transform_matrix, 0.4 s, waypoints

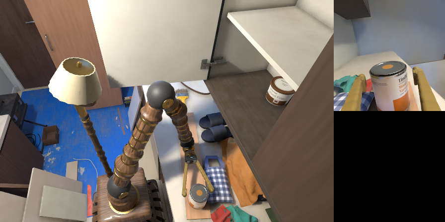R 466 -174 102, -8 -99 -15, -100 8 0, 136. Camera 177 -566 1325, 16 64 -75, 97 -23 1
matrix: -0.017 -0.997 -0.078 0.466 -0.151 0.080 -0.985 -0.174 0.988 -0.005 -0.152 0.102; gripper: 0.136

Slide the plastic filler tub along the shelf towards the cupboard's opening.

matrix: -0.018 -0.997 -0.078 0.466 -0.151 0.080 -0.985 -0.170 0.988 -0.005 -0.152 0.107; gripper: 0.140
